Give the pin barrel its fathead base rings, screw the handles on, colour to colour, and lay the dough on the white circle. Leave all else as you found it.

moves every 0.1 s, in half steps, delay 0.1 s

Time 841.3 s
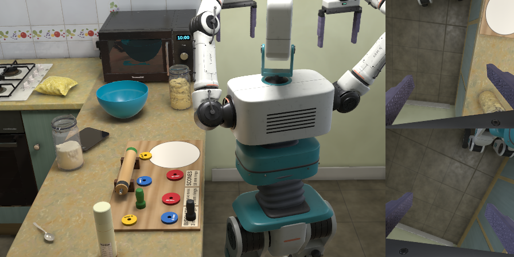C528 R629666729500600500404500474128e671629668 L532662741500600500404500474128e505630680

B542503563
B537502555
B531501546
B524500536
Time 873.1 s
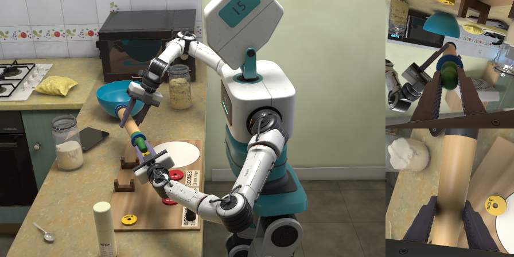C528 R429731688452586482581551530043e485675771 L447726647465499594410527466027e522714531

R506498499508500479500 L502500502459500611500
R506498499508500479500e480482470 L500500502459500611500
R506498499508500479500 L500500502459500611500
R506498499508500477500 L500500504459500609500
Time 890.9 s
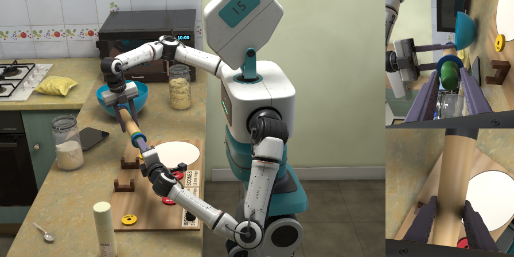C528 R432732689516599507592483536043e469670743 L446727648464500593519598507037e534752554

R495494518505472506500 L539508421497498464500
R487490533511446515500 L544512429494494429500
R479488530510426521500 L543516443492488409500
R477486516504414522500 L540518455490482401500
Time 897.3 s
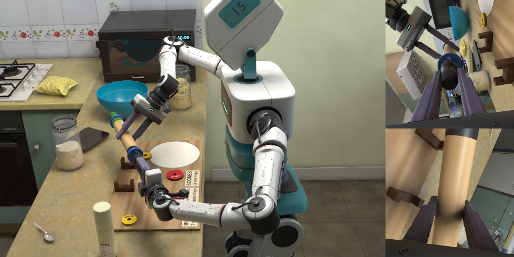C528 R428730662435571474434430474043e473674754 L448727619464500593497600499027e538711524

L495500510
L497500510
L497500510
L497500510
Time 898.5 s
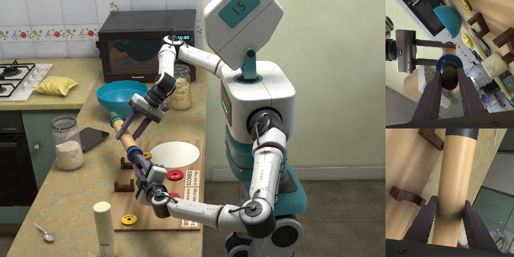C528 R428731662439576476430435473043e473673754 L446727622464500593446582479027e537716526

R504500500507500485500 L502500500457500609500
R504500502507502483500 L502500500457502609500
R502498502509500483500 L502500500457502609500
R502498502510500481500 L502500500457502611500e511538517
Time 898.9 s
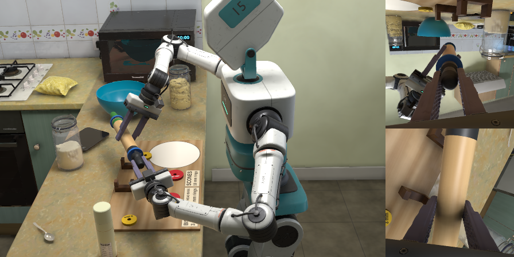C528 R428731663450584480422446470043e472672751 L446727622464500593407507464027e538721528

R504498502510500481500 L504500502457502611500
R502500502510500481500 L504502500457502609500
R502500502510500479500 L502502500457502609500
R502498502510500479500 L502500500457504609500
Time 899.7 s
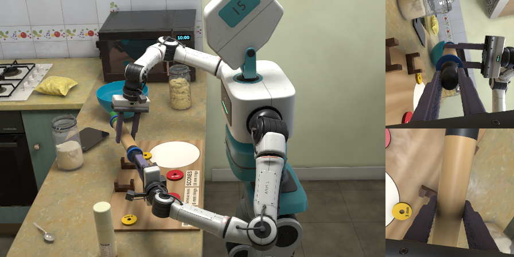C528 R429731663480598492409479465043e467670739 L446727623464500593514401505027e542738537

R504496500510500481500 L500502500457502611500
R504496502510502481500 L498502500457502611500
R504496502508502481500 L498500500457500609500
R502498500507500483500 L500500500457500609500
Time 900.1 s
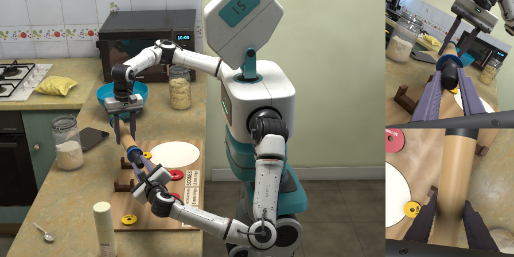C528 R430731663497600499407496464043e465671731 L446727623464501593581451532027e542745544

R502498500507500485500 L500500500459502611500
R502496502507500485500 L500500500459502611500
R502496502505500486500 L500498502459504609500
R502498502505500488500 L502498502457504609500
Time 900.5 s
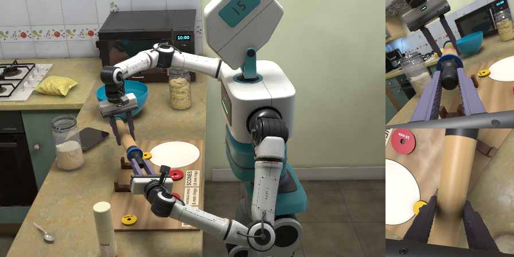C528 R431731663510599504407511464043e464672724 L446728622463501593587537534027e541752551

R502498500505500488500 L502500502459502603510
R500496500 L502500500475502564509
L502500500490502523500
hold
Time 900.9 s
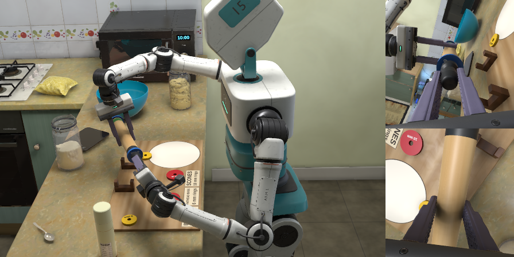C528 R431732664518598507409520464043e463673719 L446728622463500593541590516033e541756557

hold
hold
hold
hold
R500498500498498502500 L500500500518500453500
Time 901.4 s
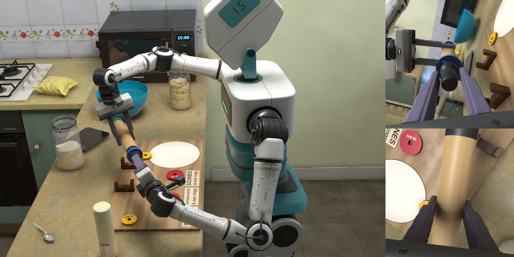C528 R431731664518598507408519465043e464673719 L446727623463501593540591515036e540756557

R500498500495498508500 L502500500538500407500
R500498500495500512500 L502500500543500391500
R500496500493500513500 L502500500543500391500
R498496498493500515500 L502500498543500389500
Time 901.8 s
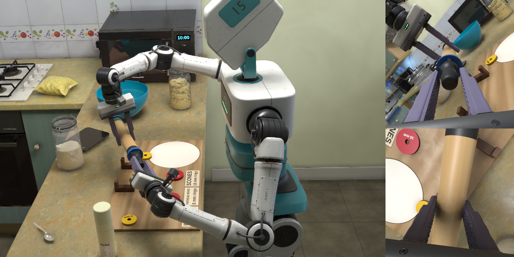C528 R431732664513599505408514464043e464672723 L446728623464501593580551531036e541752552

R498496498493500515500e507490533 L502500500543500389500
R498498498493500517500 L502498500543500391500
R498498500492500519500 L502498500543500391500
R498496500492500519500 L500498500541500389500
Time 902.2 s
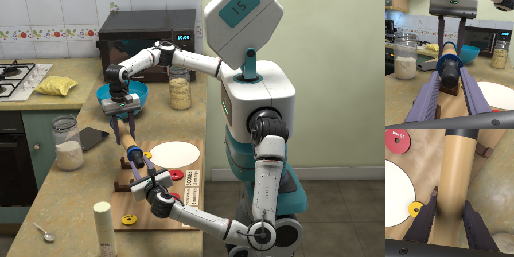C528 R430732663500600499407500463043e465671730 L446728623464500593588465534036e542747545

R498496500492500519500 L500498500541500389500
R496496498490500521500 L502498500543498391500
R496496498490500521500 L502500500543498391500
R498496500492500521500 L502498500541500389500e496468476
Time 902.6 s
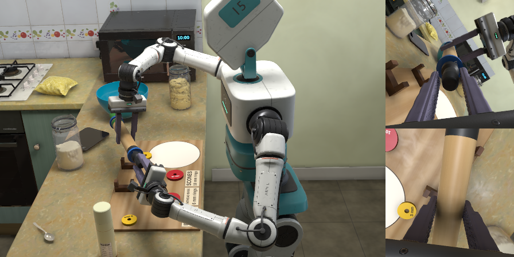C528 R430732663484598493408482464043e467670738 L446727623464500593529405511036e542739538

R498496500492500523500 L500498500541502389500
R498494500490500523500e513494531 L500498500543500391500
R498494500490500521500 L500498500543500391500
R498496500492500521500 L500500500541500391500
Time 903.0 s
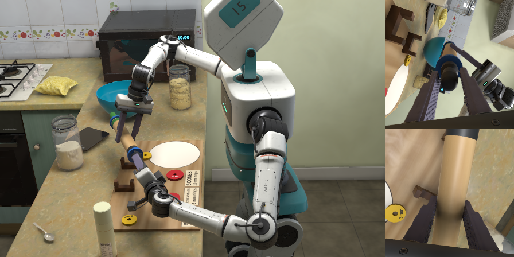C528 R429731663467593486413464466043e470670745 L446727623464500593449416480036e541731533

R498498500492500521500 L498500498541500391500
R498496498492500519500 L500500498543500389500
R500496498492500519500 L500500500541500389500
R500496498492500519500 L500500500541500391500
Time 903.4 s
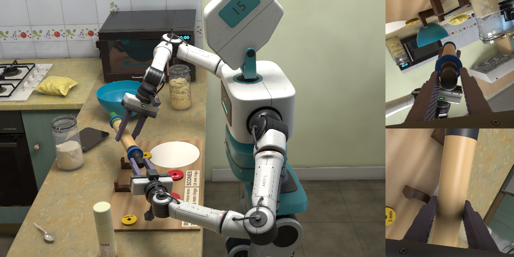C528 R428731663452586480420448469043e472670750 L446727623464499593407491464036e539723529

R498496500493500517500 L500500500543500391500
R498496500493500515500 L500500500543500391500
R498496500495500514500 L500500500541500391500
R500496500495500514500 L500500500541500391500
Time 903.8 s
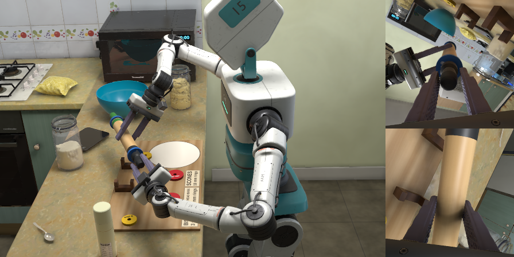C528 R428731662441577476428436472043e473672753 L446727623463500593435572475036e537717526

R500496500497500512500 L500500500541500399464
R502496500498500506500 L500500500525500436500
hold
hold
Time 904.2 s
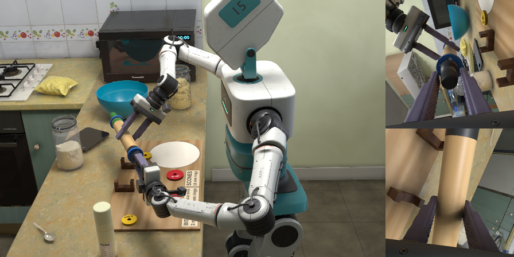C528 R428731662435572474433430474043e473674755 L446727623463500593497600499032e536712525

hold
hold
R500498502502500498500 L502502500482502545500
R500498502504500494500 L502502500466502591500
R500498502505502488500 L502500500459500609500
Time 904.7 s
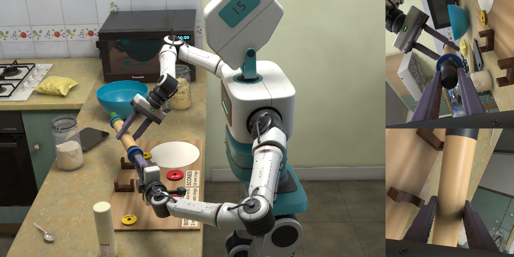C528 R428731662436572474433431474043e473674755 L446727623463500593485599494027e536713525

R500496500505502486500e499482488 L502498500457500609500
R502496500505502484500 L502498500457500609500
R504498500505502484500 L504500500457500611500
R502498502505502482500 L502502500457500611500
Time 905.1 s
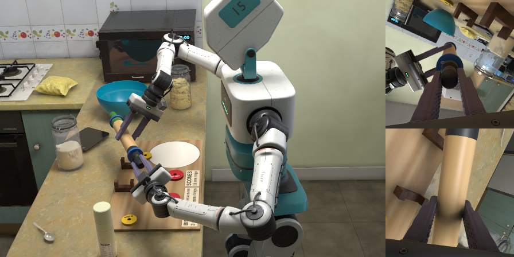C528 R428731662444580478426440470043e472671752 L446727623464499593419550469027e537719527

R502498502506502480500 L502502500457500609500
R502496500508500481500 L502500500457500609500e509538517
R502496500508500481500 L502500498457500611500
R504498502508500479500 L502502500459502611500
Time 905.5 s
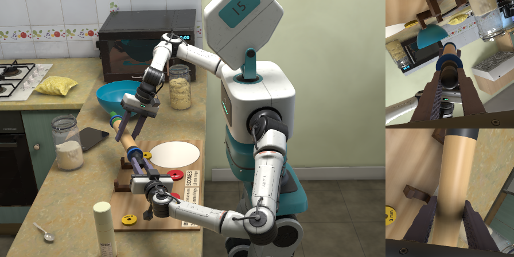C528 R428731663456588483418453467043e471669748 L446727623464500593413463466027e539726530

R504498502508500479500 L502502500459502609500
R504498502508500479500 L502502500457500609500
R504498502508500479500 L502502500457500609500
R504498502508500479500 L502502500457500609500
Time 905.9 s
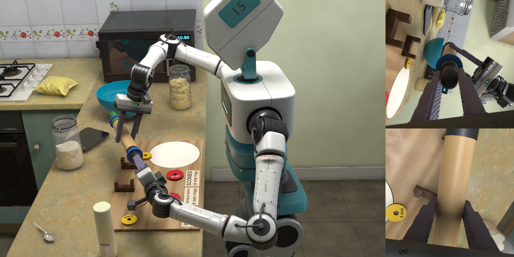C528 R429731663472595489411470466043e469669742 L446727623464499593473404489027e541734534

R504498502508500479500 L500502498457500611500
R504498500510500479500 L500502498457500611500
R504496500510500481500 L500500498457500609500
R504496502510500481500 L500500500457500609500
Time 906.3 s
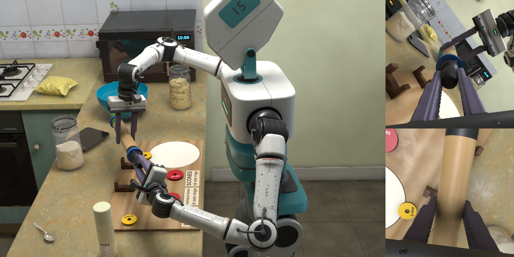C528 R430732663489599495407488464043e467669735 L446728623464500593553417520027e542743541

R504496502509500483500 L500500500457500611500
R502498502509500483500 L500500500459500611500
R502498502509500485500 L500498500459500609500
R502498502507500485500 L500498500457502609500
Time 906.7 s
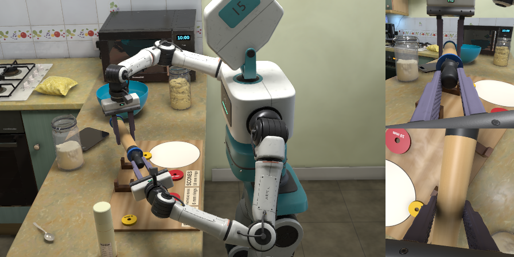C528 R430731663504600501407504463043e465670728 L446728623463500593593492536027e542750548

R502498502507500487500 L500498502457502611500
R500498502507500489500 L502498502457502611500
R502498502507500491500 L504498500461502603510
L504500500475504564500
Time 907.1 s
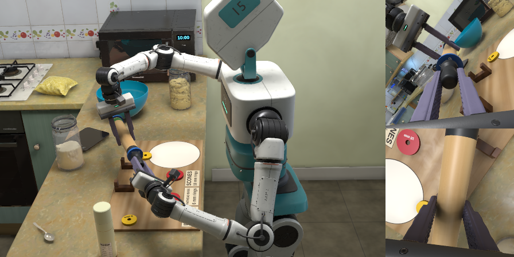C528 R431731664516599505408517464043e464672721 L446728623462500593564573526027e541755556

L502500500
hold
hold
R500496498
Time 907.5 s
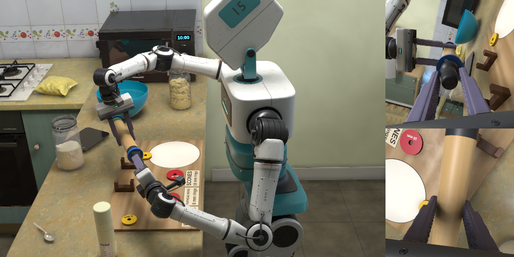C528 R431732664518598507409519464043e464672719 L446728623463500593540590516037e540756558

L500500500500500500500
hold
hold
hold
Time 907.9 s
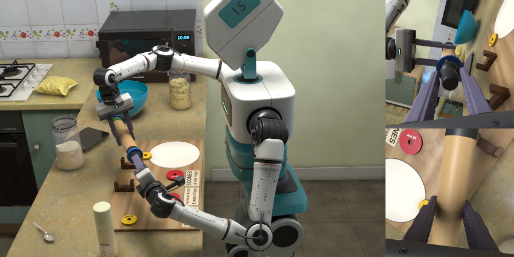C528 R431731664517598507409519464043e464672719 L446728623464500593541590516037e540756558

R500498500500500498500 L500498500516500453500
L500498500534500407500
L500498500541498391500
R502496498 L502500500543498391500
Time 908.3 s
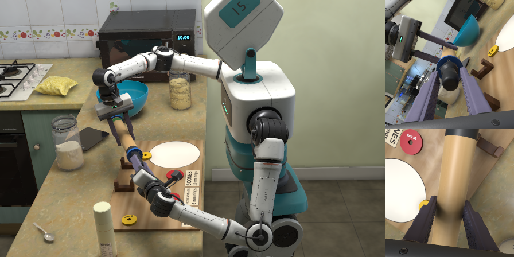C528 R431732664518598507409520464043e464672719 L446727623464501593568568526037e540754554

L502500500543500391500
L502500500543500389500
L502498500543498389500
L502498500543498391500
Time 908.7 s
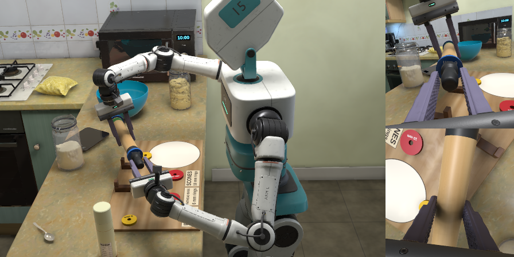C528 R431732664518598507409520464043e464672718 L446728623464501593592486536037e541748547

L502498500543500391500
L500500500543500391500e498470474
L500500500543500391500
L502498500543500389500
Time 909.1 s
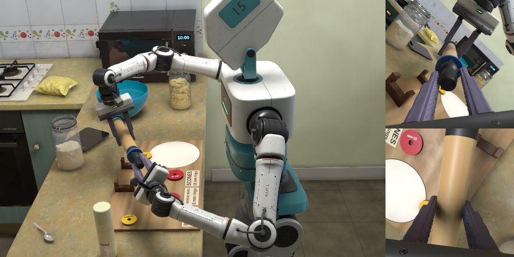C528 R431731664518598507409520464043e464672718 L446727623464500593548414519037e541742540

L500498500541500389500
L500498500541500391500
L500498498543498391500
L500498498543498391500
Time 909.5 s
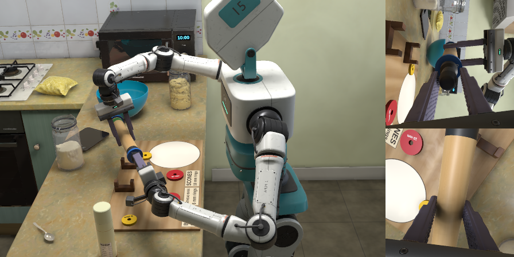C528 R431732664518598507409520464043e464672718 L446727623464500593467406488037e540733534

L500498500541500391500
L500500500541502391500
L500500500543500391500
L500500500543500389500
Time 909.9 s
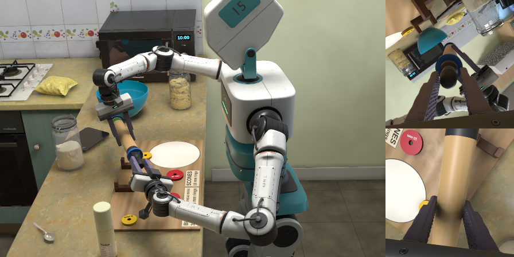C528 R431732664518598507409520464043e464672718 L446727623464500593411469466037e539725529

L500500500543500389500
L498500498541500391500
L500500500541500391500
L500500500541500391500
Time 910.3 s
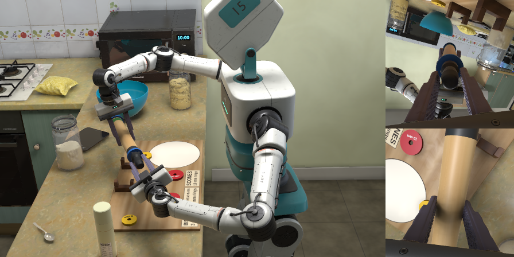C528 R431732664518598507409520464043e464672718 L446727623464500593422555470037e537718527

L500500500543500391500
L500500500541500397463
L502502500525500436500
L502500500508500479500
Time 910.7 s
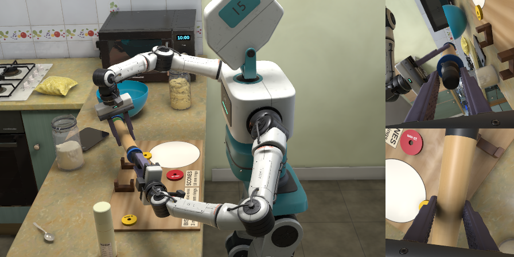C528 R431732664518598507409520464043e464672718 L446727623463500593489599496037e535713525

hold
hold
L500500500
hold
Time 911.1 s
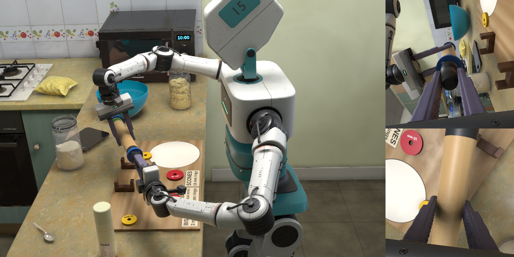C528 R431731664518598507409520464043e464672719 L446727623463500593499600499027e535712525

hold
L502500500482500545500
L502500500466500590500
L502500500459500605500e509530509
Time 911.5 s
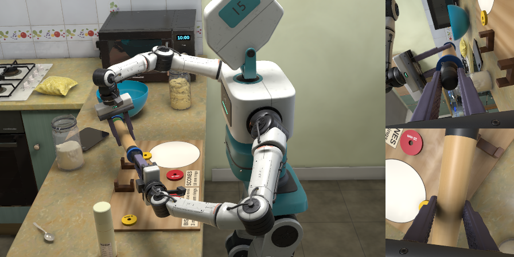C528 R431732664518598507409520464043e464672719 L446727623463500593486599494027e536713525

L502498502459500605500
L502498502459500605500
L502498502459502607500
L502498500459502607500
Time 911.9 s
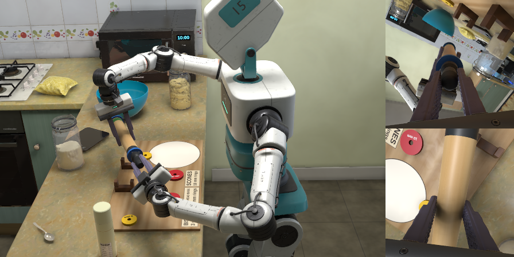C528 R431732664518598507409520464043e464672719 L446727623463500593421553469027e538719527

L504500500459502605500
L504500502459502605500
L504500502459502605500
L504500502457502607500
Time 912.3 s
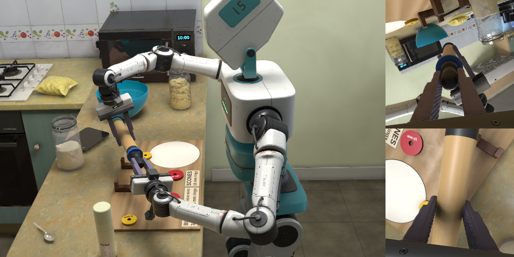C528 R431732664518598507409520464043e464672719 L446727623463500593411470465027e540725530

L504502502457502607500
L502502502457502605500
L502502500457502605500
L502502500457502605500e502540528
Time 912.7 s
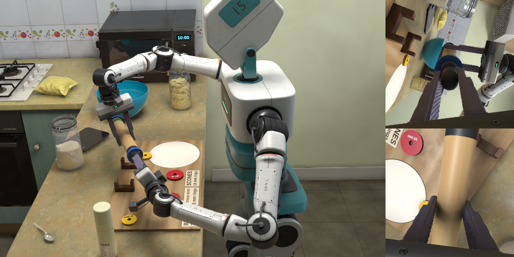C528 R431732664518598507409520464043e464672719 L446727623463499593464408485027e541733534

L502502500457502605500
L500502500457500605500
L500502500457500605500
L500502500457500605500
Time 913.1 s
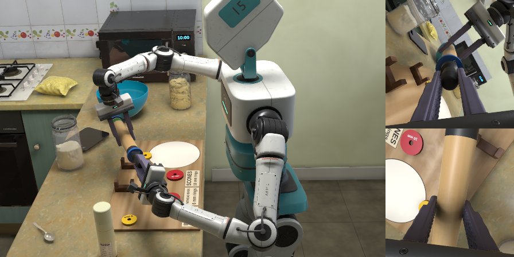C528 R431732664518598507409520464043e464672719 L446727623464500593542411516027e542742540

L498502500459500605500
L498500500459500607500
L500500500459500601500
L500498500469500578500
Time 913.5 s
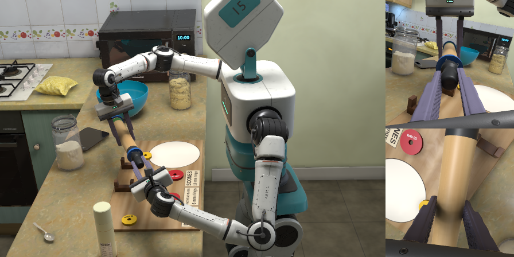C528 R431732664518598508409520464043e464672718 L446728623464501593590476535027e541748547

L500500500482500553500
L500500500485500541500
L500498500485500537500
L502498500485500537500
